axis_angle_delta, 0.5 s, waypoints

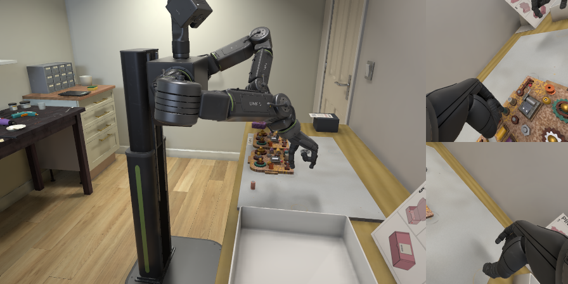R 483 -277 949, 0 1 -100, 98 18 0, 27, tips 13 12 105, 13 67 105, 6 36 63, -8 34 55, -18 32 50. L 424 21 934, -1 0 -100, -97 23 0, 0, tips 18 -37 67, 14 -40 105, 5 -36 63, -8 -34 55, -18 -32 50. Base. Camera 348 -1101 1314, -15 93 -35, 99 16 0

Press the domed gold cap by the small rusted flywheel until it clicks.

right position: 0.0 0.0 0.0; rotation: -0.96 0.13 -0.24 0.1; gripper: 2.8; thumb: 0.0 0.0 0.0; index: 0.0 0.0 0.0; middle: 0.0 0.0 0.0; ring: 0.0 0.0 0.0; little: 0.0 0.0 0.0
left position: 3.6 4.8 -0.1; rotation: 0.01 -0.03 -1.00 16.1; thumb: 0.0 0.0 0.0; index: 0.0 0.0 0.0; middle: 0.0 0.0 0.0; ring: 0.0 0.0 0.0; little: 0.0 0.0 0.0
